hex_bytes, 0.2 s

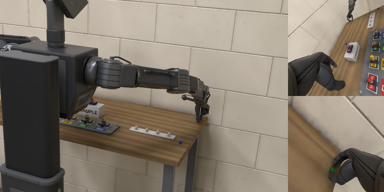R 316 688 1757, 0 100 0, 36 0 93, 26, tips 13 20 104, 20 58 105, 5 59 105, -8 34 56, -18 33 50. L -409 524 1776, 0 100 0, -83 0 -55, 28, tips 13 -11 104, 13 -68 105, 5 -37 62, -8 -33 55, -18 -33 50. Base. Camera 1567, 2 31 95, 100 -5 0

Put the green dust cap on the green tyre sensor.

7F980280B800800800ADC800800800800800800800800800800800800800800800800800800800800800A5E800800800800800800800800800800800800800800800800800800
